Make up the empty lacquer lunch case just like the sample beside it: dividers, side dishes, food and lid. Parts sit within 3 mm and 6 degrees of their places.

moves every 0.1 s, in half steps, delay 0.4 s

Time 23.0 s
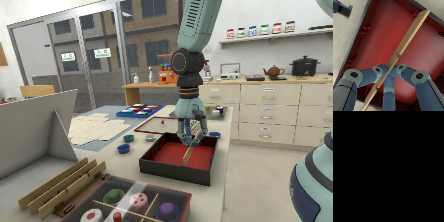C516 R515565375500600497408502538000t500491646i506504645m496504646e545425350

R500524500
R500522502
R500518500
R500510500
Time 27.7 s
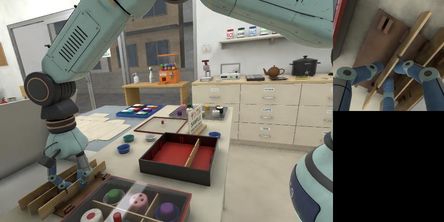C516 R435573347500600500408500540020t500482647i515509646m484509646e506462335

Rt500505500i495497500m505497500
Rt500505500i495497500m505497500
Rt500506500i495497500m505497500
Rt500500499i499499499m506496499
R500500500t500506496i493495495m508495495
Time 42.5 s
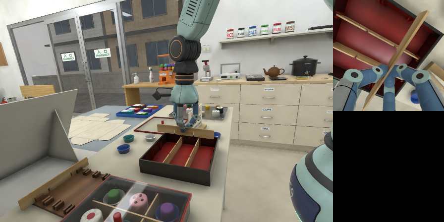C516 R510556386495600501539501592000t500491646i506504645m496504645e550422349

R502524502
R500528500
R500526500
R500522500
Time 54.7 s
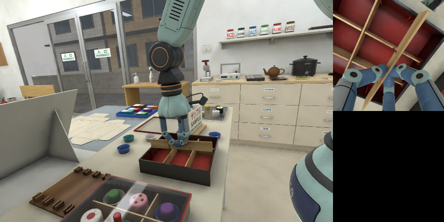C516 R505561369507600499461502408000t500490646i506503645m496504646e541425345

R500506500501500506500
R500508500503500506500
R500510500503500506500
R500512500
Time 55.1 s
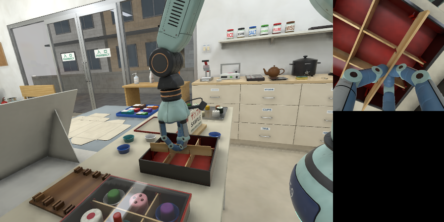C516 R504564369506600500461502408000t500491646i506503645m496504645e539427346

R500514500
R500520500
R500524500
R500524500
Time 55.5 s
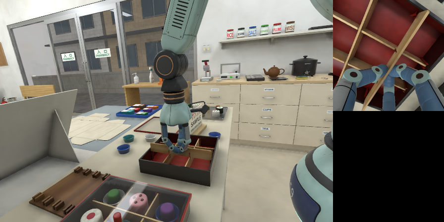C516 R504566369502600501461502408000t500491646i506503645m496504645e539427346

R500522500500500500500
R500516500
R500510500
R500504500
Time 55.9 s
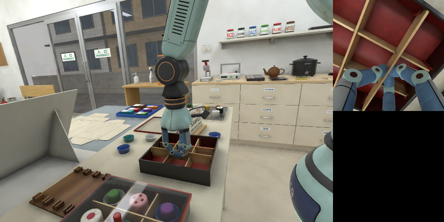C516 R504570369502600501461502408000t500491645i506504645m496504645e537429347

R500502500
hold
hold
R500502498t500512494i486492490m514491490
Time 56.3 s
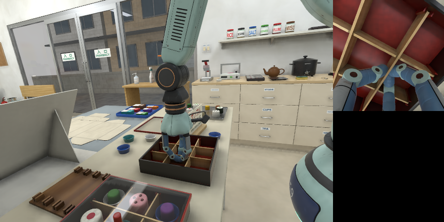C516 R504573369502600501461502408000t500491645i506504645m496504645e534432349

R498502498t500499500i499500500m501500500
Rt500498500i502501500m498501500
R500498498t500496500i503502500m497502500
R500476500t500493500i507504500m492504500
R500450502t500492500i507504501m492504500
R495428514500498500500t500497500i506503501
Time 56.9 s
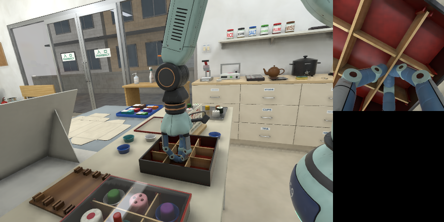C516 R504573369502600501461502408002t500489646i507504646m494504646e534432349

R485420529500494500500m496502501
R471442556498490500500
R459470581498488500500
R454490592500488500500i501500500m499500500
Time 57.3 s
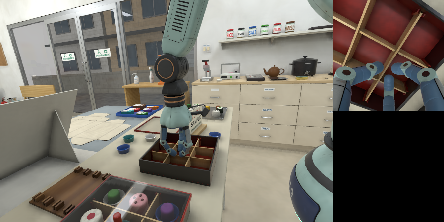C516 R504566369501600502461502408017t500481646i513508646m487508646e538428347

R454498596500488502500
R454502594500488502500
R454502594500488500500
R454500596500486500500
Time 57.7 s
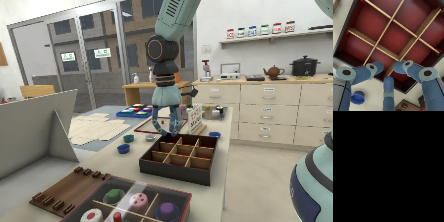C516 R497555383501600501468501405020t500482646i515509646m485509647e543425348

R454504592500486502500
R456516589502488502500
R463530579502488502500
R478544548500492502500
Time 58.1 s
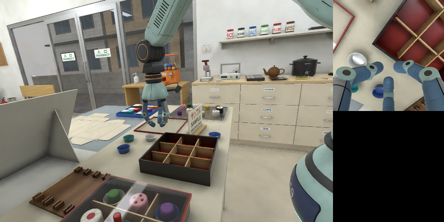C516 R487555404501600500477500403021t500482646i516509646m484509647e537435358

R490548517500496502500
R498530502
hold
R500500500502500500500
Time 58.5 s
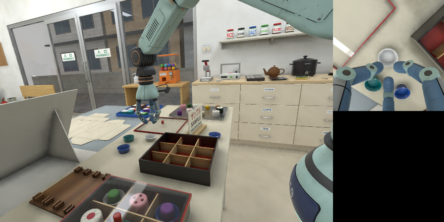C516 R478559422501600499487500401021t500482646i516509646m484509647e531448369

hold
hold
Rt500497500i493496500m506496500
hold
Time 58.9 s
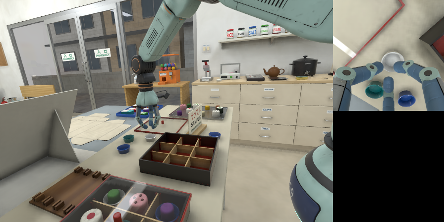C516 R477564423500600500488500401021t500482646i516509646m484509647e529454372

Ri493496500m507496500
Ri495498500m505497500
hold
hold
hold
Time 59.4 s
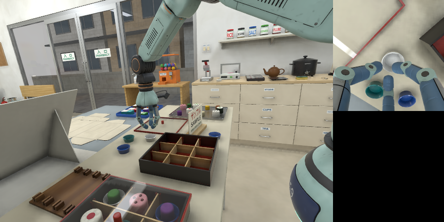C516 R477564423500600500488500401016t500480646i512506647m488507647e529453372

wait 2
R500518500
R500536500
R500542502
R500538502
